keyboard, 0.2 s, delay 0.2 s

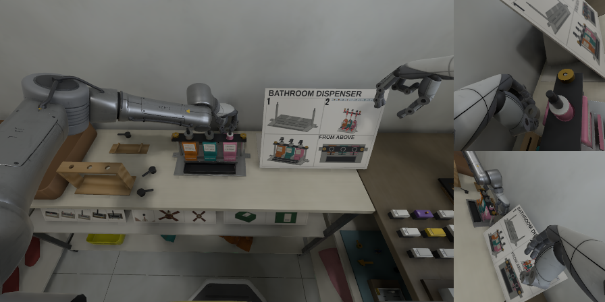R 422 326 409, 0 100 -1, -55 0 83, 36, tips 14 24 134, 26 77 136, 7 77 135, -11 43 71. L 3 583 585, 0 100 0, -72 0 -70, 25, tips 15 -28 134, 25 -70 135, 7 -69 135, -11 -45 61. Base. Head 1 51. Camera 652, 0 78 63, 100 0 0

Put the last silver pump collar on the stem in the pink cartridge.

L> r44 s12 q3 x15 index 0 1 0
